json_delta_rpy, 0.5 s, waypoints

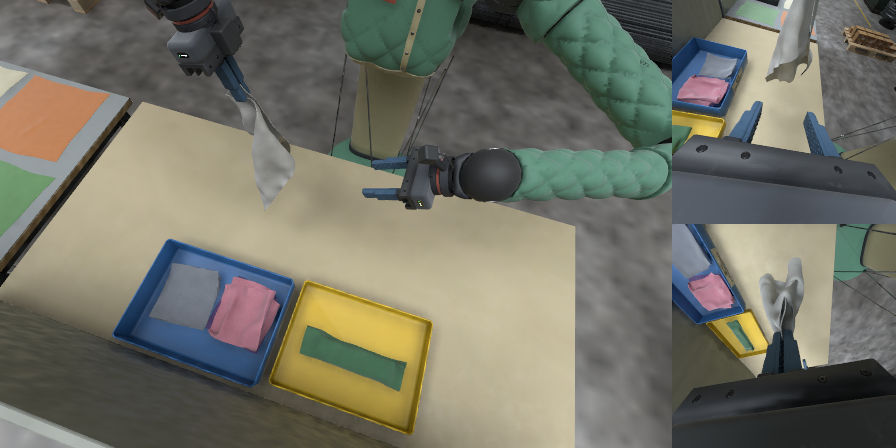R 639 -190 447, 0 27 -96, -100 1 0, 3. L 650 73 325, -1 -85 -52, -100 1 0, 59. Base. Camera 988 84 847, -39 -9 -92, -31 95 4

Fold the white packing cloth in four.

{"right": {"position": {"x": 0.0, "y": -0.2, "z": 0.2}, "grip": 0.00}, "left": {"position": {"x": 0.5, "y": -10.3, "z": 11.9}, "rotation": {"roll": -3.6, "pitch": -0.1, "yaw": 0.0}}}
